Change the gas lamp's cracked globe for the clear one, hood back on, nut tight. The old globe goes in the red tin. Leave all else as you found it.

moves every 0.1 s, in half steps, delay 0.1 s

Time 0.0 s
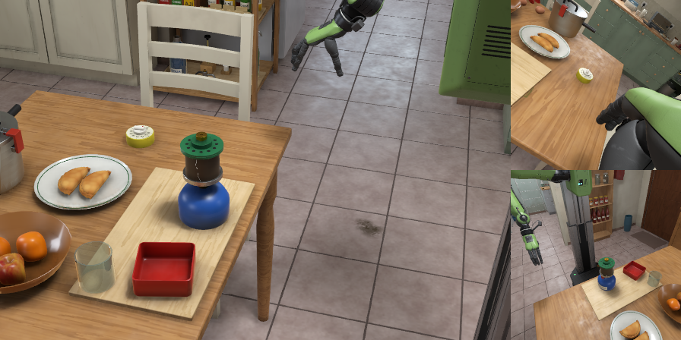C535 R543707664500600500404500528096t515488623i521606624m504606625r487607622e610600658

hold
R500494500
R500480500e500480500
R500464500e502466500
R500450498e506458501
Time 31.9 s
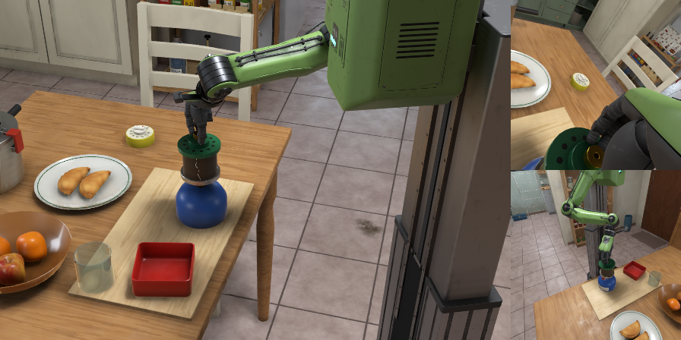C535 R471713592499600500485500599032t515523624i524570625m507571625r490540566e546660591

R503498505500582508500t501505499i500499500m500498500
R503498503503560513500t500503500i500497500m500497500
R505500505504532509500t500504500i500496500m500496500
R503500505501510502500i500496500m500496500
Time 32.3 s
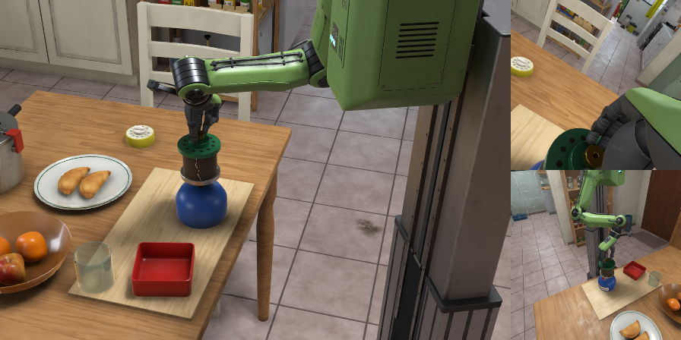C535 R471713592492600502531500595026t515526624i524568625m507568625r490540566e539664585

Rt500503500i500496500m500496500
R500498500500494498500t500503500i500496500m500496500
R498500500498476491500t500501500i499500500m499500500
R498500500497454487500t500506498i500499499m499499499r500500499
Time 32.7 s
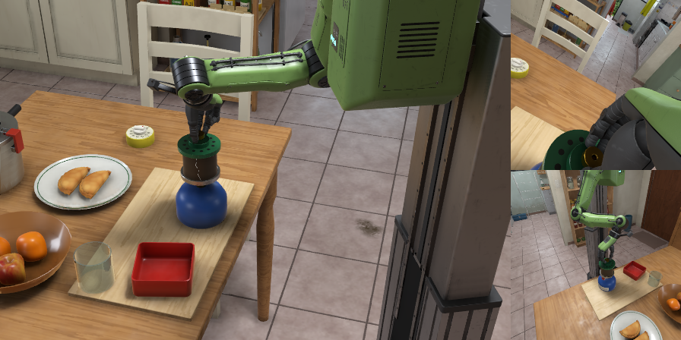C535 R471713592495600501524500597021t515528624i524564625m506565625r490540566e539664586

R498498500498426489500t501509498i499498499m500497499r500500497
R500498500503406495500i500497499m500496498
R502500499507398498500t500509498i500496499m500495498r500500497
R502500499508398500500t498511497m500495498r500500497
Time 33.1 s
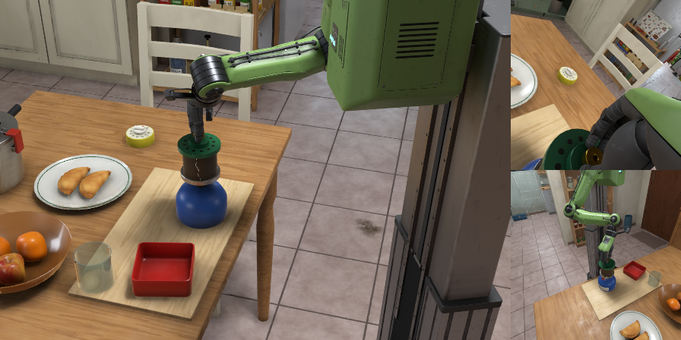C535 R471713592500600502462498593019t518529624i523563624m506564624r490540563e549655596

R504502499505400505500t497512496i499496499
R503500503500404508500m500495498r500500497
R503500505493408502500m500494498r500501497
R500500502493406494500t497511497
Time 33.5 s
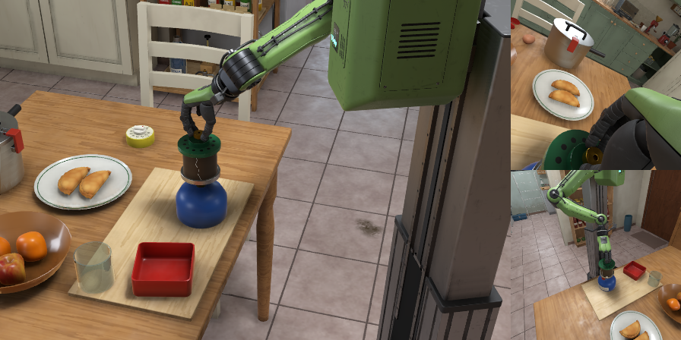C535 R471713593495600501411495546018t517530624i523563624m506564625r490540559e551629614

R496502499499402487500i500496499r500501498
R496502499505402487500t496511497r500501498
R498500501506416493500
R499500504502436499500t497509498i500498500m500496499
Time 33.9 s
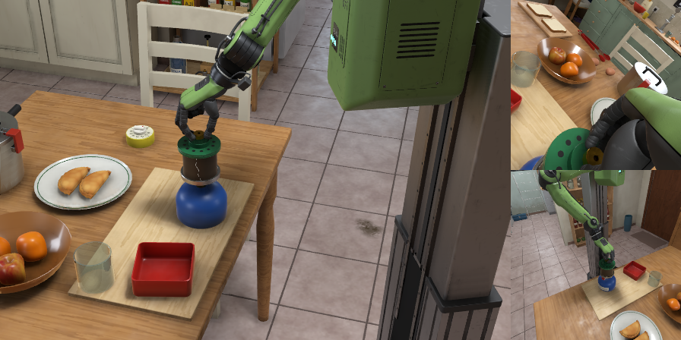C535 R471713592502600502402502479018t516529624i524561624m506563624r490542556e535608621

R499500504500466500500t500503499i499500500m500499500r500500501
Rt501500500i500501500m500501500
Rt501498500i500503500m500502500
Rt500497500i500504500m500503500
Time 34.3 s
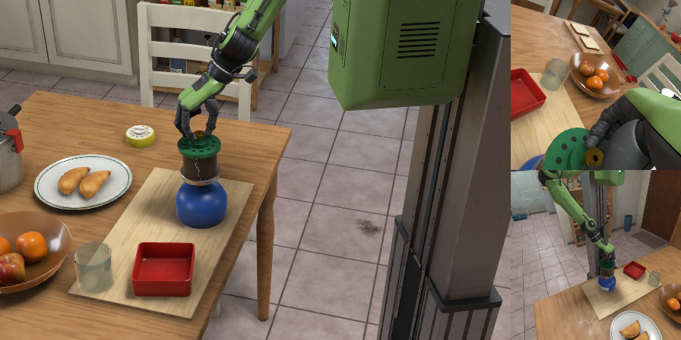C535 R471713592501600502407502464021t517528624i524563624m506565625r490542557e532606621

Rt500497500i500504500m500504500
hold
R500500500500504500500t499498500i500502500r500499502
R500500500500524498500i500502501m500502501r500499505
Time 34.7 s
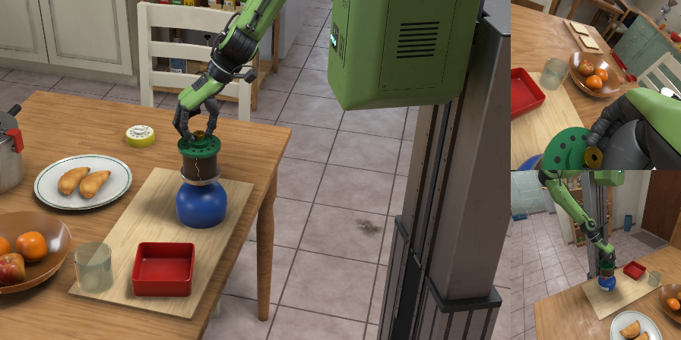C535 R471713593501600502406502465028t517525624i523567624m506569625r490542558e532606621

R500498498498548500500t498499500i500503501r500499506
R500498498495574505500r500499506
R504498501493592511500t499499500
R506500501497598512500
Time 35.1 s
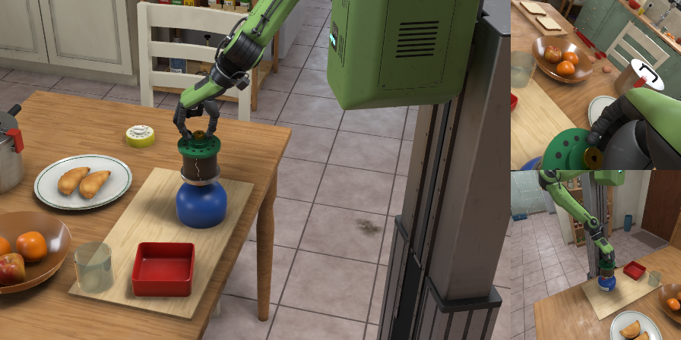C535 R471713593499600499401499515031t515524624i524570625m506570625r490540565e542615620

R502500499504596509500r500500501
R499502496508594502500
R495500497504592493500
R492498498498594493500
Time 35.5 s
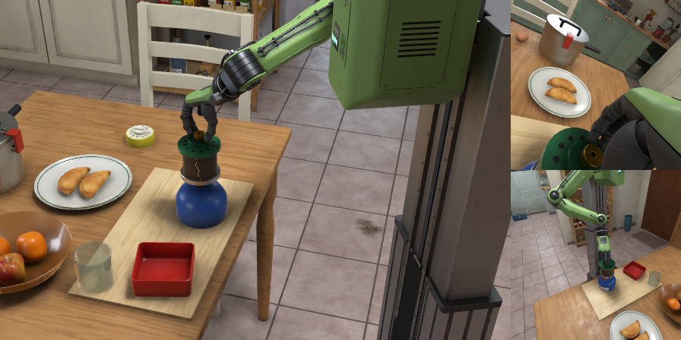C535 R471713592497600503435496576031t515523624i523570625m506570625r490540566e554646603

R495498503495600497500
R499498506494604499500
R501500506497602503500m500499500
R503500505500584510500t500505499i500497499m500497499
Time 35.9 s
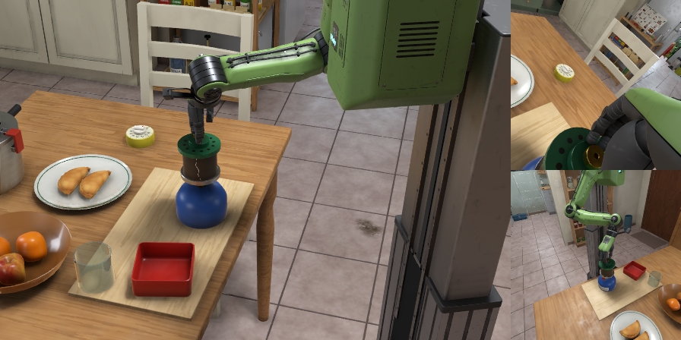C535 R471713592498600499504501600031t515523624i523570625m506570625r490540566e542662588

R505498503503560513500t500503500i500496500m500496500
R505498503504532509500t500504500i500495500m500495500
Rt500503500m500495500
Rt500503500i500496500
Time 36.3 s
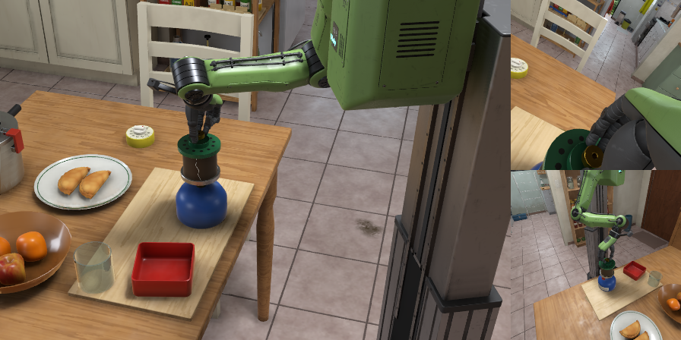C535 R471713592491600502532500595023t516527624i524565625m506565626r490540566e539664585

R500500502501494496500t499503500m500500499
R498500501498474491500t500502499i500499499m500498499
R496500499497452487500t500508498i500497499m500496499r500501498
R498498500501428488500t501509498m500495499r500500497
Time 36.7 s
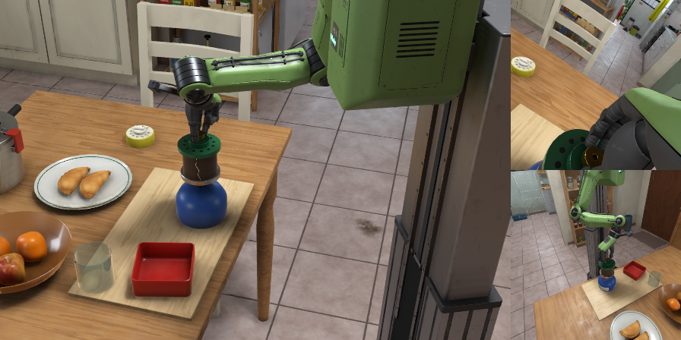C535 R471713592497600500514500599020t516529624i524564625m506565625r490540565e540663587

R500498500504406493500t500508498r500500497
R502500499507398498500t500509498i499497499m500494498r500500497
R503500497508396502500t499511497i499496499r500500497
R502500499505402505500t498513497m500494498
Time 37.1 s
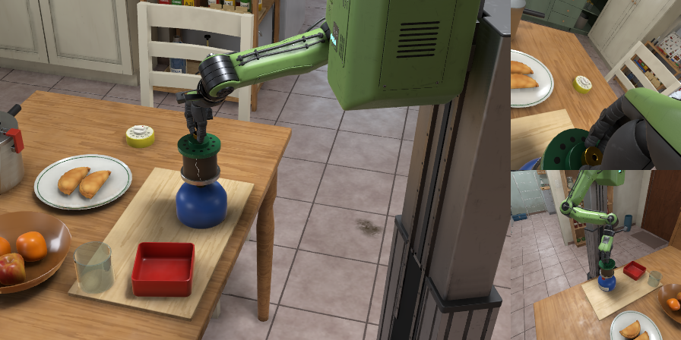C535 R471713592499600504446497584019t517529624i524563625m506563625r490540561e552650600

R502500500500406508500i499495499r500501497
R501498502493408502500t498513496
R500500502493406494500r500501497
R496502499499402487500i499494498
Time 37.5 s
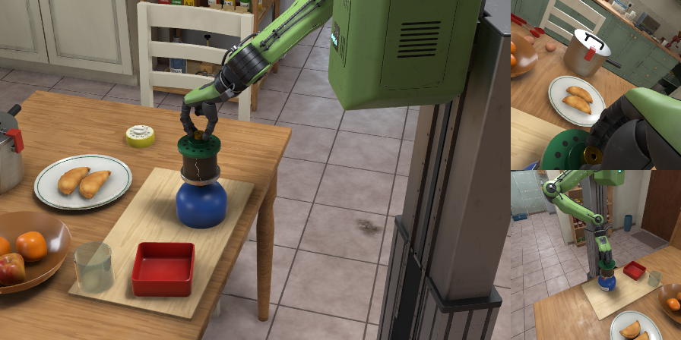C535 R471713593496600500405497529018t517530624i524563625m507563626r490541558e547621618

R496500499505402487500
R498500500504416491500r500501499
R498500500501436496500t499509498i500496499m500495498
R500498500500466500500t500503500i500499500m500499500
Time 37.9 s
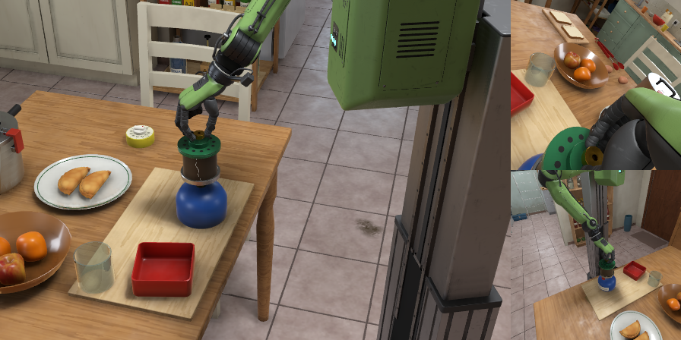C535 R471713592502600502405503469018t516529624i524562625m507562625r490542556e532606621

R500498500500494500500t501500500i500501500m500501500r500499501
R500500500500524500500t500499499i500503500m500503500
R500502500500550500500t500497499i500504500m500504500
R502500500495576505500t500496500i500505500m500505500
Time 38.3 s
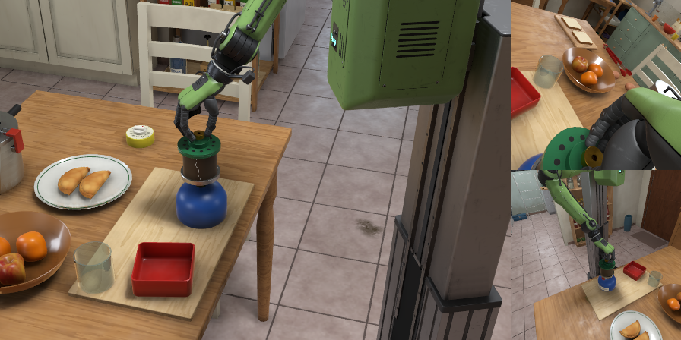C535 R471713592503600502402503482023t516527624i524565625m507565625r490541557e534608621

R502498500493592511500t499496500i500505500m500505500r500499504
R506498501499596514500t499498500r500499506
R502500499504596509500t499499500
R499500496506592501500r500500505
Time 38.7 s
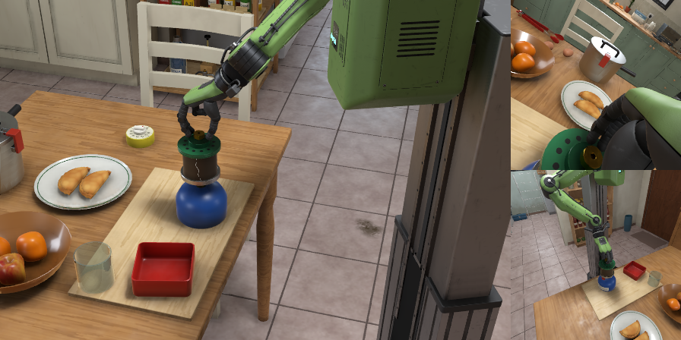C535 R472713593495600501413495549032t515523624i524570625m507570625r490540562e552630614

R495500497503592495500
R492498498498596491500
R495500503495602495500r500500501
R499498506494604501500
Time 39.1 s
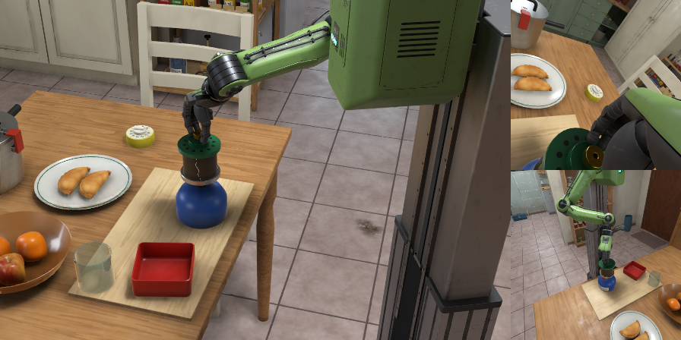C535 R471713592500600501467499594032t515523624i524570625m507570625r490540566e549656595

R501498506497600503500t500502500i500498500m500498500
R503498505500584508500t500503500i500499500
R505498503503560513500t500502500i500498500m500497500
R505498503504532509500t500503500i500496500m500495500
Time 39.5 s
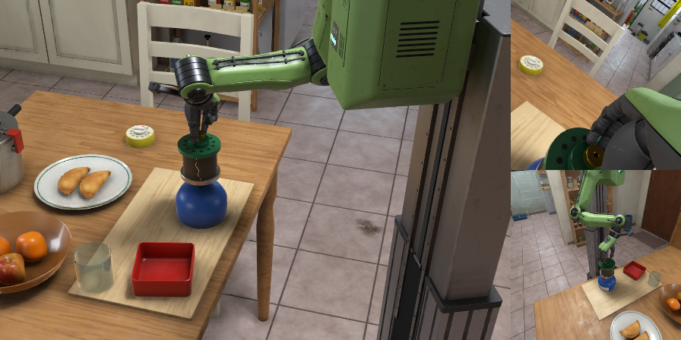C535 R471713592493600501527500596028t515525624i524569625m507568625r490540566e539664585

R503500503t500503500m500495500
Ri500496500m500496500
R500500502500494498500t500503500i500497500m500499500
R498500501500476492500t500499500i500501500
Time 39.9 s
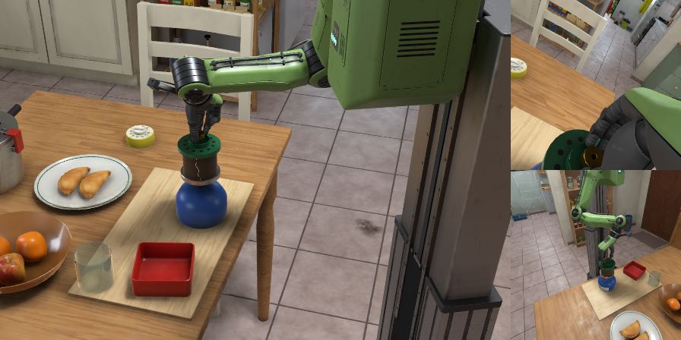C535 R471713593492600502530500595022t515527624i524564625m507564625r490540566e539664585

R496500499497452487500t500505499i499499500m500497499r500500499
R498498500501426488500t501510498i499496499m499494498r500500497
R500498500504406493500t500508498i499496499m499495498
R500500498507398498500t500505499i500498500m500496499r500500497
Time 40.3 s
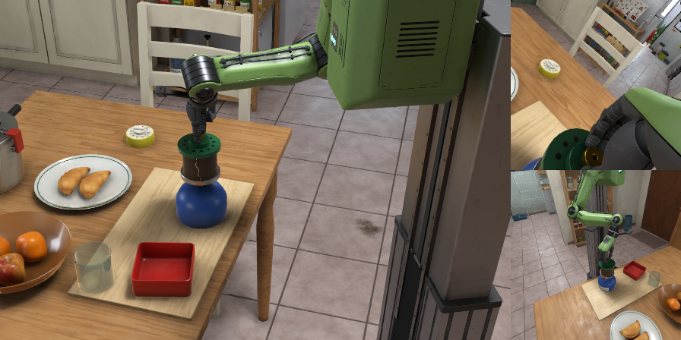C535 R471713593500600501480499598019t516529624i523563625m506563625r490540563e546658592

R501500496508398502500t499507499r500500497
R502500499504402507500t499508498i500498499m500496499
R502500500498406508500t499510498i500497499m500495498r500500497
R501500502495406503500t499511497i499496499m500494498r500501497
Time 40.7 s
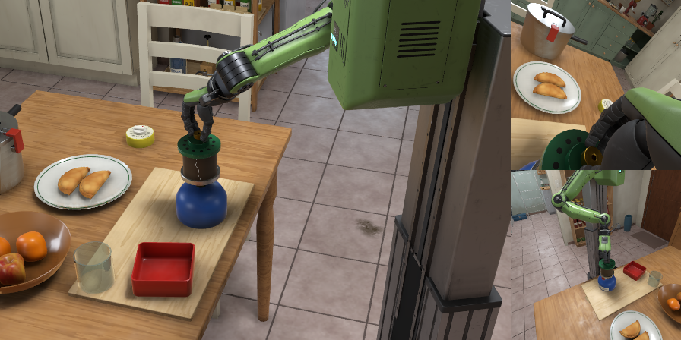C535 R471713592495600503420494560019t517529624i524563625m506563626r490540560e554637610

R500500502494406492500t499512497i499495499
R496502499499404485500t498512496i499494498m500493497r500501498
R496502499503402486500r500501498
R498500500504416493500
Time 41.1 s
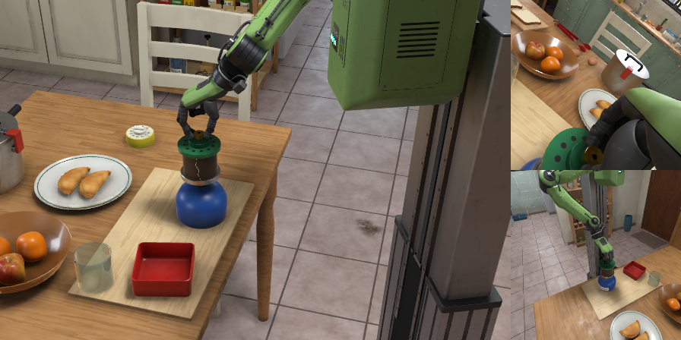C535 R471713592502600501400502493018t515529624i523562624m506562625r490542557e536610621

R500498500500438498500t500510497i500497499m500496498
R500498500500466500500t500504500i500499500m500499500r500500501
Rt501500500i500501500m500501500
Rt500498500i500502500m500502500
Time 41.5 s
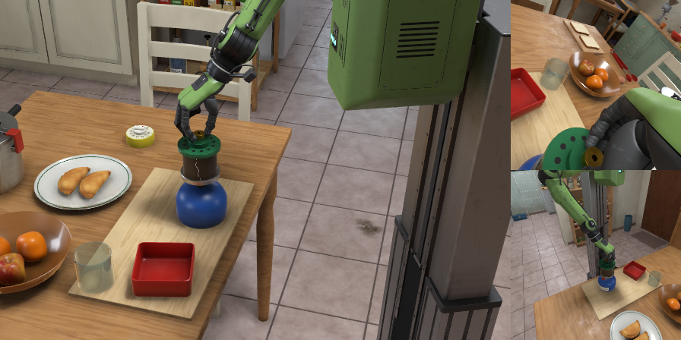C535 R471713592502600502407503464020t516528624i524563625m506563625r490542557e532606621

R500500500t500497500i500504500m500503500
Rt500496500i500505500m500504500
hold
Rt500498500i500503500m500504500r500499504
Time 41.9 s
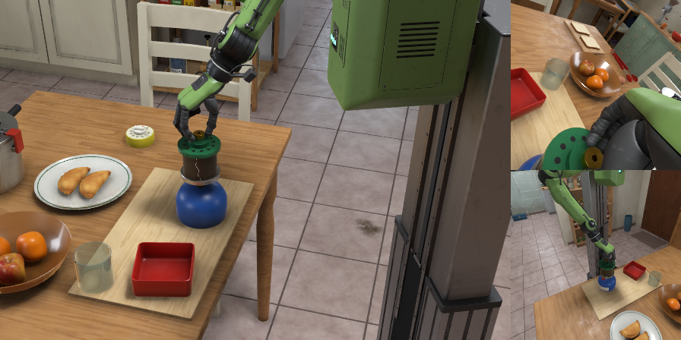C535 R471713592502600502407503464028t516524624i524568625m506567625r490542557e532606621

R500500500500504500500r500499505
R500500500500524500500t499500500i500502501r500499506
R500500500500548500500m500501500r500499505
R502500500497574505500
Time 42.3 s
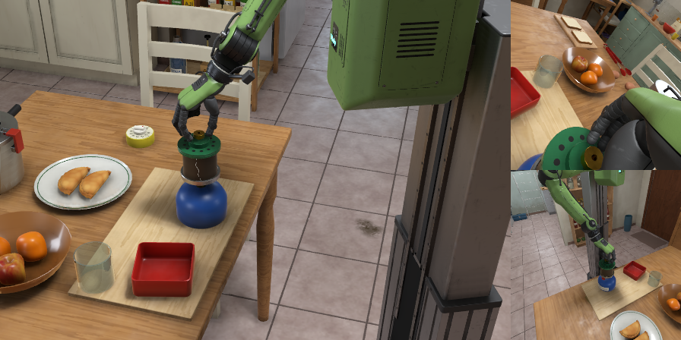C535 R471713593503600502402503482031t515523624i524570625m506570625r490541564e534608621

R502498500493594511500
R506498499497598514500
R502500499503594511500
R499502496508592502500
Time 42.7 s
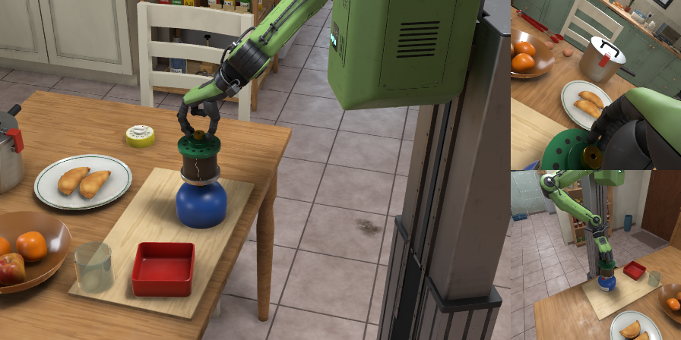C535 R471713593494600500413495549032t515523624i524570626m506570625r490540566e551629614

R495500497506592493500
R494498499498596493500
R495498503493602496500
R499500506494604499500
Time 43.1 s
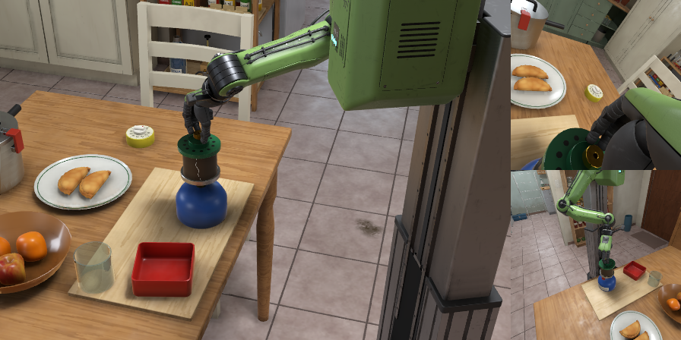C535 R471713592499600501467499594032t515523624i524570626m506570625r490540566e549656595

R501500506497600503500i500499500
R503498505500584510500t500505499i500497499m500498499
R505498503503560513500t500503500i500496500m500497500
R505498503504532509500t500504500i500495500m500496500
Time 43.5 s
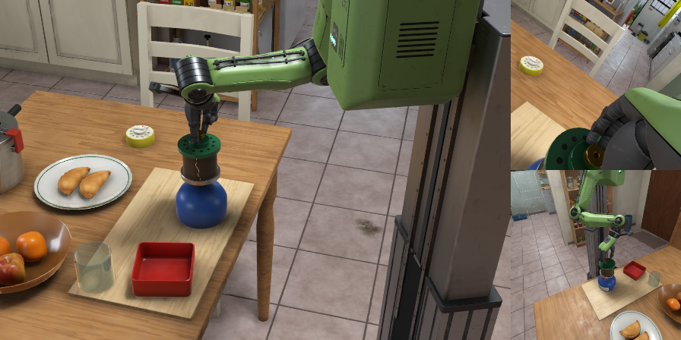C535 R471713592493600501527500596027t515526624i524568625m506569625r490540566e539664585

Rt500503501m500496501
Rt500503500i500496500m500496500
R500500502500494498500t500501500i500499500m500499500
R498500501498476491500t501505498i499496499m500498499
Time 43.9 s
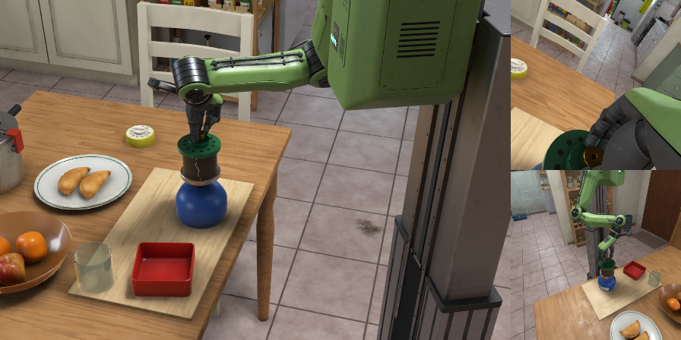C535 R471713593492600502530500595021t515528625i524564626m506565625r490540566e539664585

R496500499497452485500t501511497i499495498m500496498r500500497
R498500500499426487500t501513496i499493498m500494498
R500498500504406493500r500500497
R502498499507398498500t500512497r500500497
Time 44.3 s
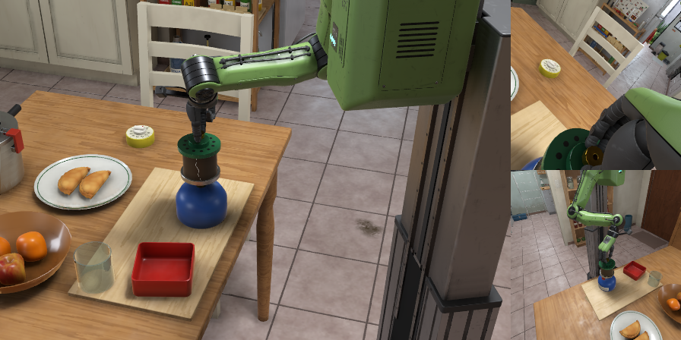C535 R471713592500600501480499598018t516529624i524562625m506564625r490540563e546659592

R502500499508398502500t500513497
R502500499504402507500r500500497
R502500500498406508500
R501500502493408502500t499513496r500501497
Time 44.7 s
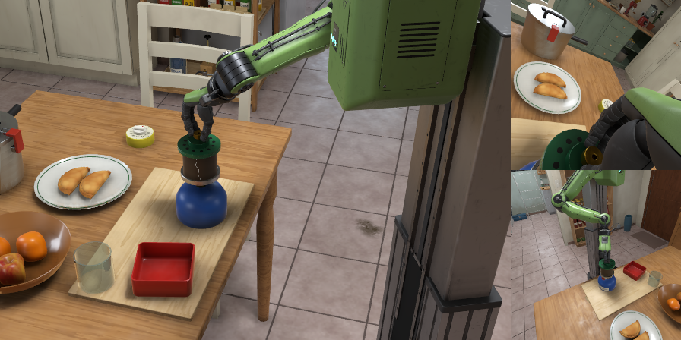C535 R471713592495600503420494560018t516530624i524563625m507564625r490540559e554637610

R500500502494406492500
R496500501499402485500
R494500499505402487500t499511497i499492498r500501498
R496500499504416493500
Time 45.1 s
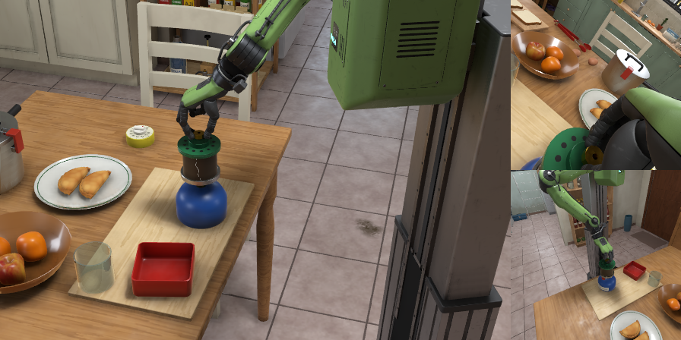C535 R471713592502600501400502493018t515530624i524562625m507564625r490541557e537610621

R498500500500438498500t500509498i499496499m500496499r500501499
R500500502500466500500t500504499i500499500m500499500r500500501
R500500502500494500500t501500500i500502500m500501500r500499501
R500500502500524498500t501499500i500503500m500503500r500499501
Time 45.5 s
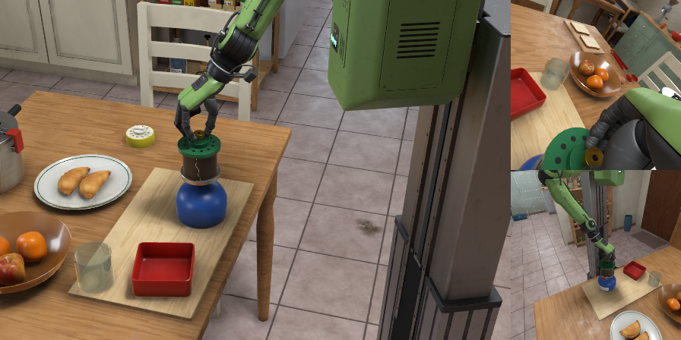C535 R471713592502600502406503465020t515528624i524563625m506564625r490542557e531606621

R500500500500550500500t500498500i500504500m500504500
R502498500497576505500t500497500i500505500m500505500
R504498501493594511500t500496499i500505500r500499504
R506498501499598514500t500497500i500504500r500499506
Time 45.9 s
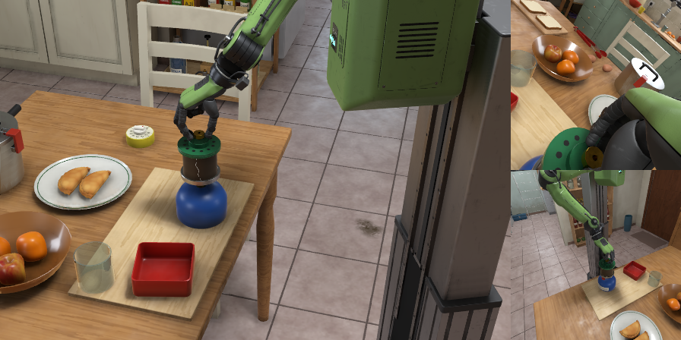C535 R471713592499600499401500516028t515525624i524568625m507569625r490541558e541615620

R502498500503594511500m500501500
R499500498505592503500r500500505
R495502497503592495500
R492500498498596491500
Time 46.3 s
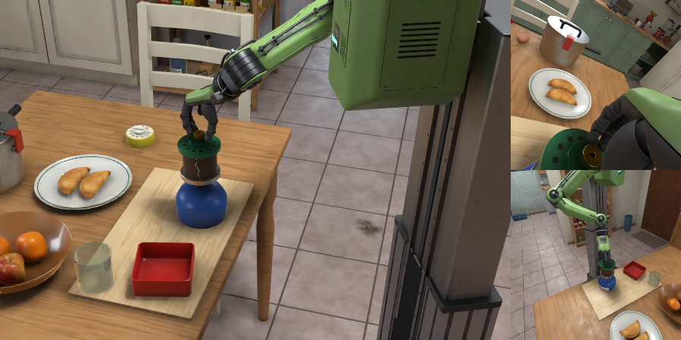C535 R471713592496600503434495575032t515523624i524570625m507570625r490540565e554645604

R493498502493602494500r500500501
R499498506494604499500
R502498507497600503500t500501500m500501500
R503498505500584510500t500505499i500498500m500499500
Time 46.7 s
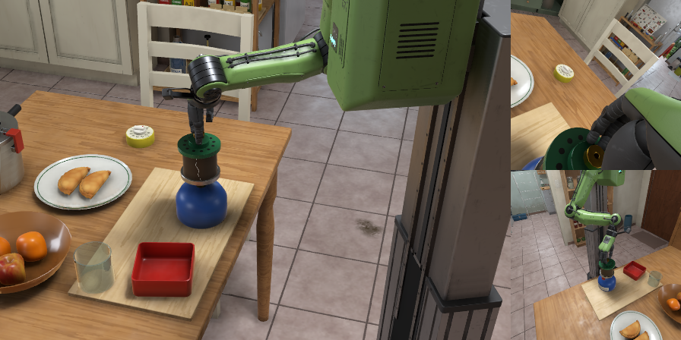C535 R471713592498600500504500600032t515523624i524570625m507570625r490540566e542662588

R503498503503560513500t500503500i500497500m500497500
R505498503504532509500t500504500i500495500m500496500
R503500505t500503500i500495500m500496500
R501500502500500500500t500504500i500495500m500496500
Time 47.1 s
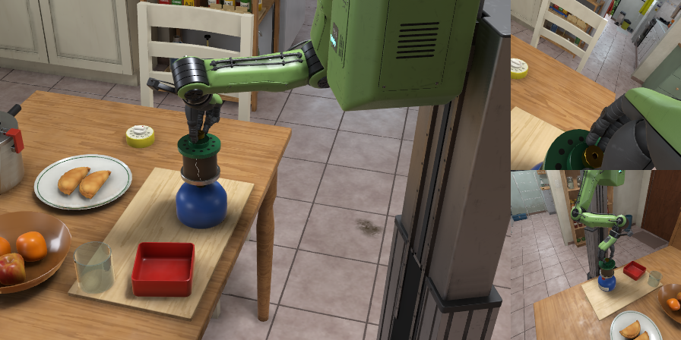C535 R471713592492600503532500595023t515527624i524566625m507566625r490540566e539664585

R500500502499494498500t500499500i500499500m500501500
R498500500498476491500t500504499i499499499m500499500
R498500500497452485500t501510498i499496499m500497499r500500497
R498498501499426487500t501515496i499493498m499493498
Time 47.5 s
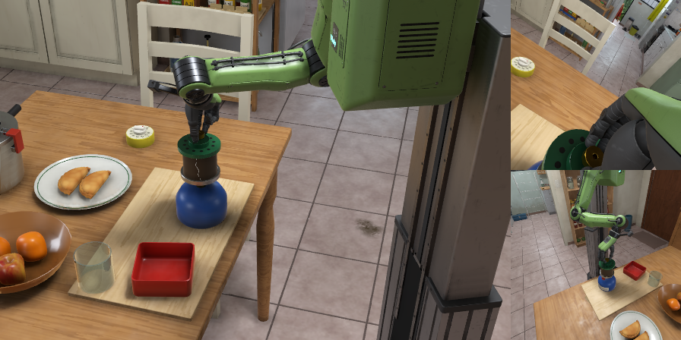C535 R471713592497600501514500599020t516529624i523564625m507565625r490540565e540663587

R500498500503406495500r500500497
R502498499506398499500r500500497
R502500499508396500500
R502500499505402505500t499513496i499494498r500500497
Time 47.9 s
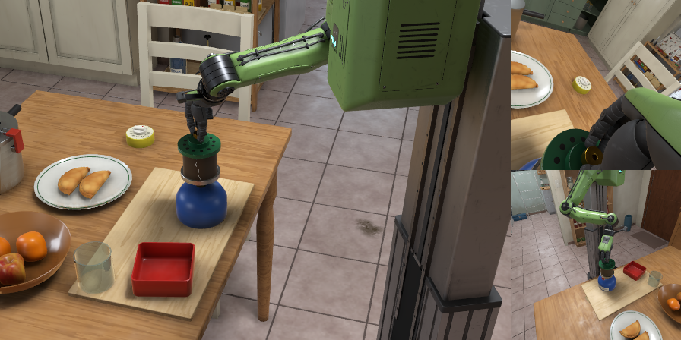C535 R471712593499600504446496584018t517530624i524563625m506563624r490540561e552650600

R502500500498406508500r500501497
R501498502493408502500
R500500502494406492500
R496502499499402485500i499493498r500501498
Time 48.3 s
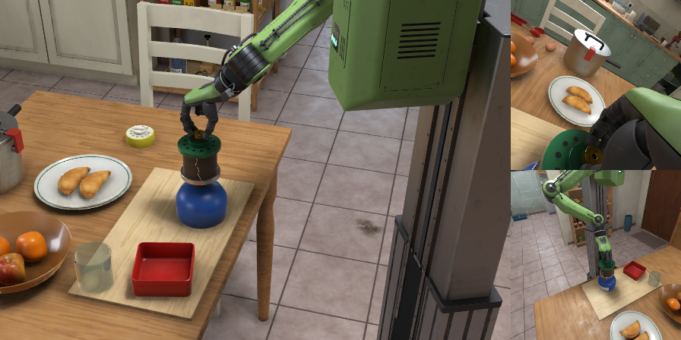C535 R471713592497600500405497530018t517530624i524563625m506564625r490541558e546621618

R494500499503400486500
R496500499504416493500
R498498500500436498500t499510497i499496499m501497499r500501499
R500498502500466500500t500504499i500499500m500499500r500500501
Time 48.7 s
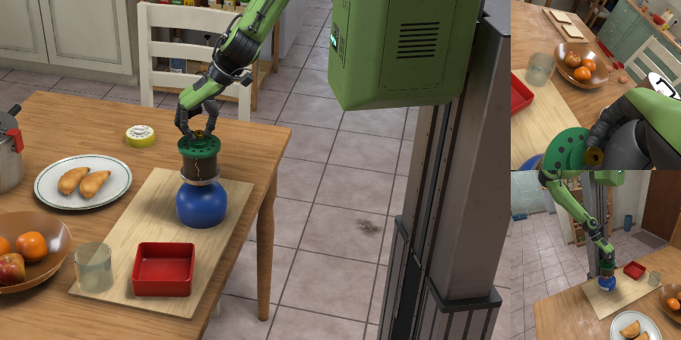C535 R471713592502600502405503469018t516529624i524562625m506563624r490542556e532606621

Rt501500500i500502500m500501500
Rt500498500i500503500m499503500r500499501
Rt500497500i500504500m500504500
Rt500497500i500504500m500504500
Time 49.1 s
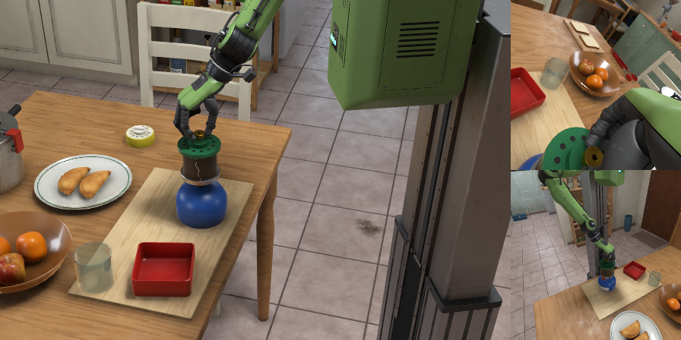C535 R471713592502600502406503465024t517527624i524565625m505566624r490542557e531605621

hold
R500500500500504500500t499498500i500503500m500502500r500499503
R500500498500522500500m501502501r500499506
R500500498500548500500i500502500
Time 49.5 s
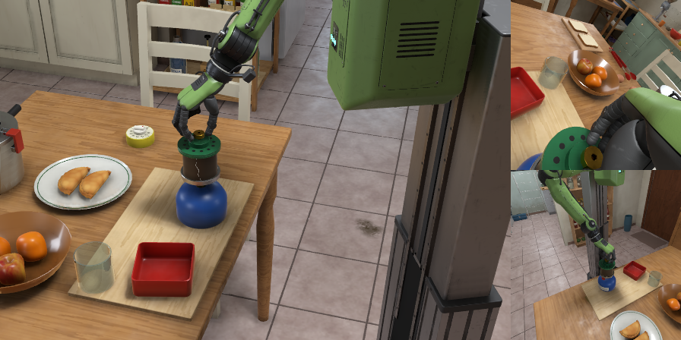C535 R471713592503600502404503471029t516524624i524569625m506569624r490540560e532606621

R502500500497576505500t499499500r500500505
R504498501493594511500m500501500r500500503
R506498501497598514500
R502498499503594511500r500500501
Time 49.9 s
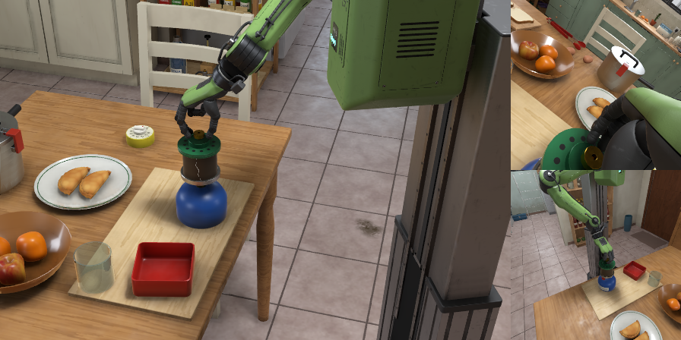C535 R471712593496600499406497534031t515523624i524570625m506570625r490540565e547621618

R499502496508592502500r500500501
R495502497506592493500
R492498498498596493500
R495498503493600496500
